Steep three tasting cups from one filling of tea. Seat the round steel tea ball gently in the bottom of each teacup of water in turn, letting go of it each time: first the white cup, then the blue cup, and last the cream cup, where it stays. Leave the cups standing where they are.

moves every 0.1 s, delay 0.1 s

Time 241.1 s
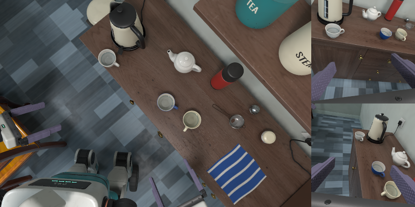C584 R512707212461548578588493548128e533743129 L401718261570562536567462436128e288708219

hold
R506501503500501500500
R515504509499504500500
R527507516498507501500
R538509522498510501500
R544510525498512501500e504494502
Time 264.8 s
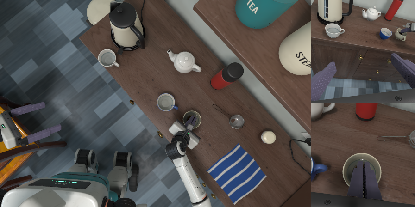C584 R547770260540578548577500436003e549719158 L401718261570562536567462436128e288708219

R500501500
hold
hold
R500495500
R500486500
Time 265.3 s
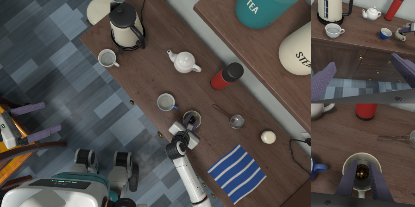C584 R547770260539579548577500436028e549719158 L401718261570562536567462436128e288708219

R499475499500500500527
R497466497
R494461494500500500540
R490460489500500500540
R487461486500500500540
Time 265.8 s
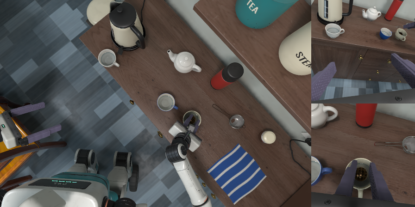C584 R546756259539579548577500436028e549719159 L401718261570562536567462436128e288708219

R487463484499500500540
R489469486499500500534
R491478490
R495487494
R498495498
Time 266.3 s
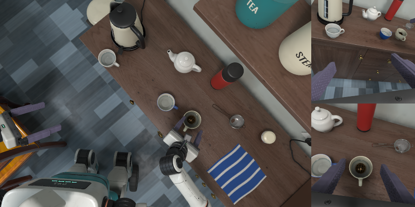C584 R540738251539579548577500437091e549717161 L401718261570562536567462436128e288708219

hold
hold
R500500500
hold
hold
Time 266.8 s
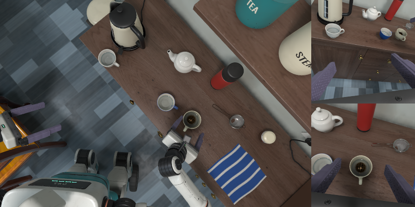C584 R539737251539579547577500437100e550717162 L401718261570562536567462436128e288708219

hold
hold
hold
hold
hold
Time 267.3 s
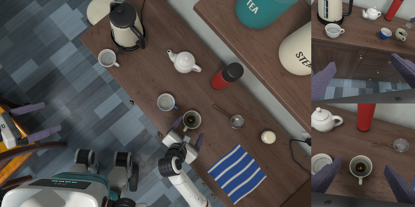C584 R539737251539579547577500436100e550717162 L401718261570562536567462436128e288708219

done
